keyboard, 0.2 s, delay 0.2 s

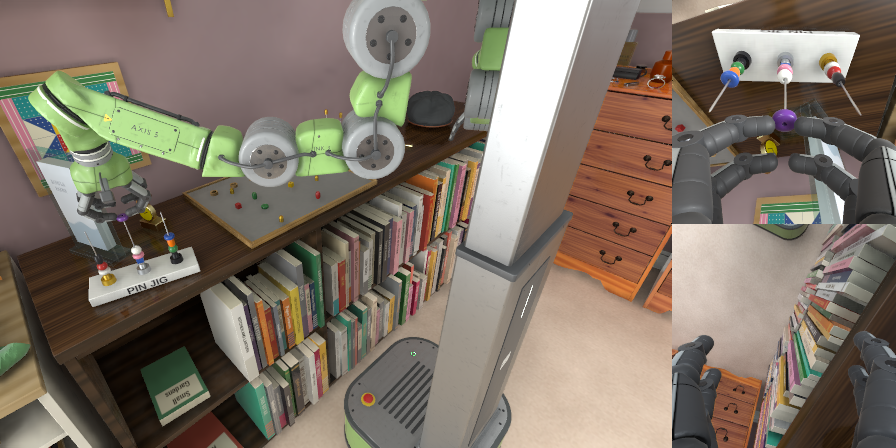R 469 463 1226, 0 100 0, -93 0 37, 126, tips 18 -74 147, 18 74 147, -18 74 147, -18 -74 147. L -452 379 638, -17 94 30, -88 0 -48, 15, tips 18 15 130, 18 -15 130, -18 -13 129, -18 12 129. Base. Camera 549, -2 55 83, 100 3 0

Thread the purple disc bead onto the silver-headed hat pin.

L> f20 x15
